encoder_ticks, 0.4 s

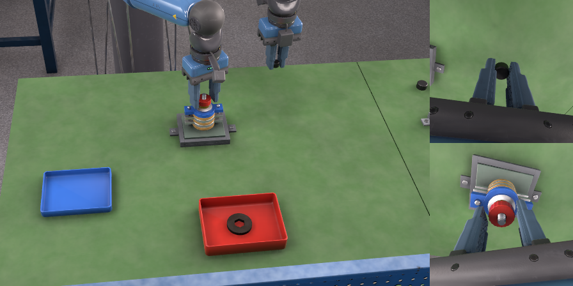R joints -9 3 96 0 -99 -164, 449 -154 107, 0 0 -100, -12 -99 0, 42. L joints -22 7 93 0 -101 3, 450 66 122, 0 0 -100, 33 94 0, 19. Torso joints 817. Base. Camera 1344 -830 1059, -56 45 -70, 60 80 4
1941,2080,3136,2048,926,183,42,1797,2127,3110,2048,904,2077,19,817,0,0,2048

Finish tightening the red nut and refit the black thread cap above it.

1941,2079,3138,2047,928,193,0,1797,2127,3111,2048,904,2077,0,817,0,0,2048
